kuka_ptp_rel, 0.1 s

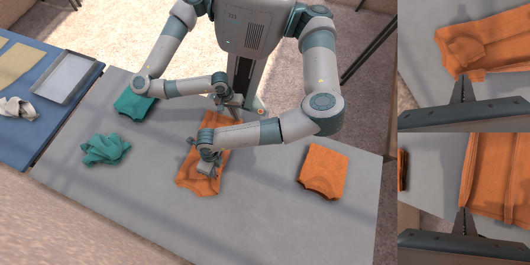R joints 66 18 -89 132 59 -78 112, 358 83 48, 0 40 -92, 0 -92 -40, 3. L joints 101 15 -116 87 90 -72 -21, 680 77 96, 16 14 -98, -99 7 -15, 3. Torso joints 693. Base. Camera 863 145 979, -35 -21 -91, -39 92 -6

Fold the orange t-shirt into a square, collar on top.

R: PTP_REL {A1 -0.69, A2 1.34, A3 0.22, A4 0.47, A5 -0.64, A6 1.39, A7 -0.83}
R: GRIP(5.7)
L: PTP_REL {A1 -0.19, A2 -2.24, A3 -0.66, A4 -1.33, A5 -0.31, A6 -1.44, A7 0.76}
L: GRIP(0.6)
